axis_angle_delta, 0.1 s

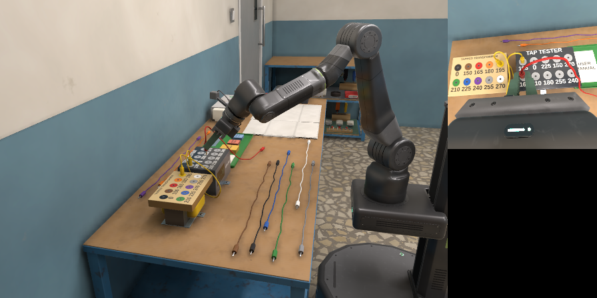R 656 257 177, 63 0 -77, 0 -100 0, 11. Base. Camera 288 1344 628, 26 -89 -38, -96 -27 -3

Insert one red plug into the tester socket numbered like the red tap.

position: 0.7 -0.1 -2.5; rotation: -0.55 -0.52 0.66 0.6; gripper: 0.0
base: 0.0 0.0 0.0
